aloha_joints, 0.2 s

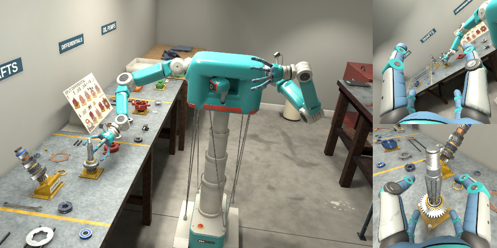R joints 17 71 -44 90 -7 -44 -124, 520 -610 121, 77 -46 -45, -64 -44 -63, 99, tips 0 -57 123, 56 0 123, 0 56 123, -56 0 123. L joints 54 41 -3 108 -66 71 -104, 417 116 566, 2 -99 -14, -99 -4 12, 126, tips 0 73 123, 73 0 123, 0 -73 123, -73 0 123. Torso joints 559. Base. Camera 1818 -11 957, -90 -10 -43, -14 99 6
[0.943, 0.710, -0.053, 1.889, -1.158, 1.245, -1.810, 1.00, 0.000, 0.073, 0.123, 0.073, 0.000, 0.123, 0.000, -0.073, 0.123, -0.073, 0.000, 0.123, 0.296, 1.240, -0.761, 1.563, -0.117, -0.773, -2.171, 0.79, 0.000, -0.057, 0.123, 0.056, 0.000, 0.123, 0.000, 0.056, 0.123, -0.056, 0.000, 0.123, 0.559, 0.000, 0.000, 0.000]

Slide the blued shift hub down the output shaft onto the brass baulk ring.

[0.943, 0.709, -0.054, 1.887, -1.158, 1.245, -1.811, 1.00, 0.000, 0.073, 0.123, 0.073, 0.000, 0.123, 0.000, -0.073, 0.123, -0.073, 0.000, 0.123, 0.266, 1.338, -0.740, 1.724, -0.055, -0.864, -2.168, 0.81, 0.000, -0.058, 0.123, 0.058, 0.000, 0.123, 0.000, 0.058, 0.123, -0.057, 0.000, 0.123, 0.559, 0.000, 0.000, 0.000]
